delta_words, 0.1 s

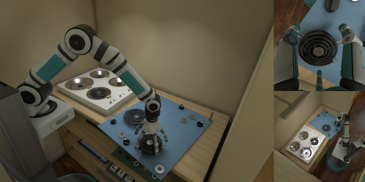R 84 688 633, 0 100 0, 80 0 59, 158, tips 0 -90 147, 86 -28 146, 53 73 147, -53 73 147, -85 -28 147. Base. Camera 761, 1 51 86, 100 -2 0

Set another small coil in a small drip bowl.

R down 7 tipaway 0t500500500i500500500m500500500r500500500l500500500 B500500500
